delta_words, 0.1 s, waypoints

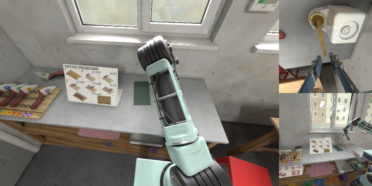R 283 566 650, 52 85 3, -5 0 100, 28. Base. Head 6 49. Camera 762, 0 75 66, 100 0 0

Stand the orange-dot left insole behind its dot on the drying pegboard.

R right 12 up 15 near 35 tipaway 5 ccw 1 tipleft 5 open 2 B500499500 E499500
